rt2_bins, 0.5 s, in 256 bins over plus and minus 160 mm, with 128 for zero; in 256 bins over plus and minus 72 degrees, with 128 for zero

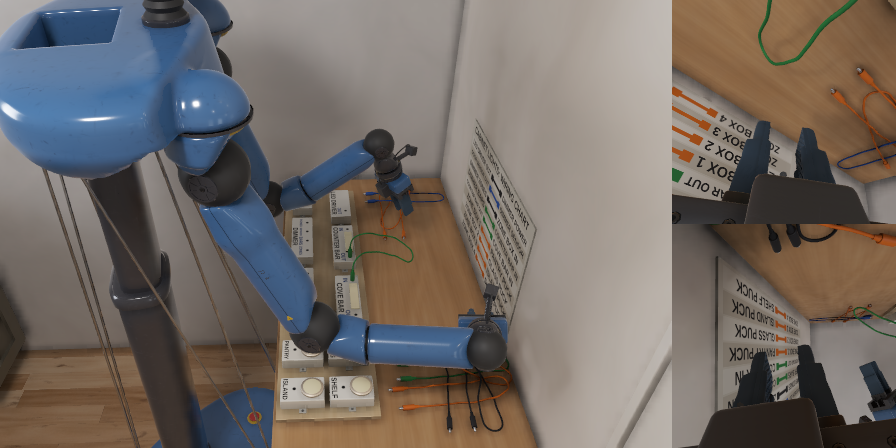R 604 -224 157, 38 78 -49, -92 36 -14, 25. L 553 167 191, 38 5 -93, -32 94 -8, 25. Base. Camera 101 -1006 1059, 18 78 -60, 98 -22 1

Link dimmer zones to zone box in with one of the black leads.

0 150 150 53 106 149 129 187 128 128 128 128 128 128 187 128 128 128
